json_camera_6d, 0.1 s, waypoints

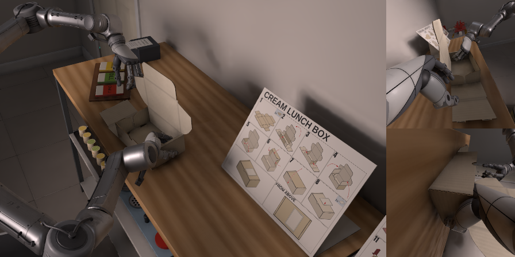R -70 74 1361, 70 17 69, -54 -51 67, 11, tips 16 36 133, 24 61 134, 7 66 133, -11 64 132. L -254 -164 1495, -9 95 31, -79 -26 56, 42, tips 14 -21 134, 25 -80 135, 6 -79 135, -11 -81 131. Base. Camera 920, 0 -80 -60
{"right": {"position": [-0.070, 0.074, 1.361], "rotation": [-0.464, 0.844, 0.268, -0.539, -0.509, 0.671], "gripper": 0.011, "thumb": [0.016, 0.036, 0.133], "index": [0.024, 0.061, 0.134], "middle": [0.007, 0.066, 0.133], "ring": [-0.011, 0.064, 0.132]}, "left": {"position": [-0.254, -0.164, 1.495], "rotation": [-0.609, 0.195, -0.769, -0.789, -0.256, 0.559], "gripper": 0.042, "thumb": [0.014, -0.021, 0.134], "index": [0.025, -0.080, 0.135], "middle": [0.006, -0.079, 0.135], "ring": [-0.011, -0.081, 0.131]}, "base": [0.000, 0.000, 0.000]}

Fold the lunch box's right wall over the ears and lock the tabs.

{"right": {"position": [-0.072, 0.069, 1.361], "rotation": [-0.470, 0.841, 0.268, -0.533, -0.512, 0.674], "gripper": 0.014, "thumb": [0.016, 0.035, 0.132], "index": [0.024, 0.066, 0.134], "middle": [0.007, 0.071, 0.134], "ring": [-0.011, 0.069, 0.132]}, "left": {"position": [-0.254, -0.162, 1.495], "rotation": [-0.602, 0.189, -0.776, -0.794, -0.246, 0.556], "gripper": 0.044, "thumb": [0.014, -0.021, 0.134], "index": [0.025, -0.080, 0.135], "middle": [0.006, -0.080, 0.135], "ring": [-0.011, -0.081, 0.131]}, "base": [0.000, -0.001, 0.001]}
